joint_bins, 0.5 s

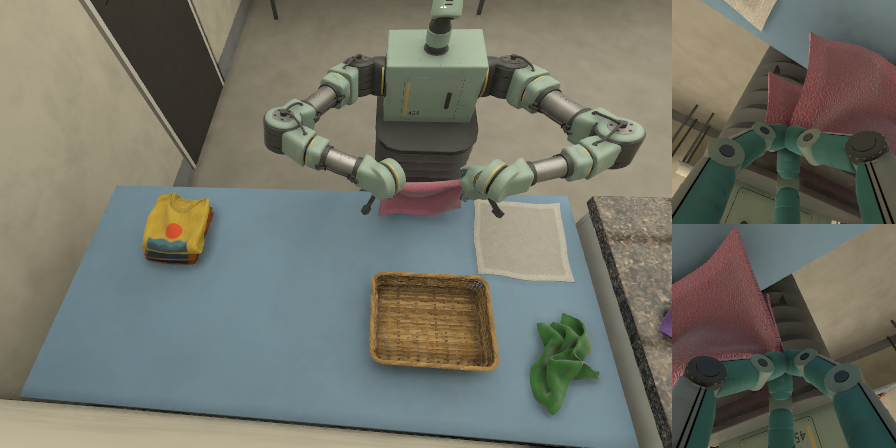R joints 107 31 -101 104 -84 119 -1, 343 -131 978, -57 -1 -82, -69 -53 49, 0, tips 0 -6 142, 2 2 147, -8 1 144. L joints 105 31 -98 105 -84 118 7, 338 116 978, -57 -1 -82, 73 -46 -50, 0, tips 0 8 142, 3 0 146, -12 -3 145. Torso joints 282. Base. Camera 974 -146 1835, -49 -11 -87, -10 99 -7

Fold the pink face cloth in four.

110 107 104 68 109 130 80 70 128 128 128 128 128 128 128 128 128 113 109 102 69 108 132 77 64 128 128 128 128 128 128 128 128 128 128 128 128 128
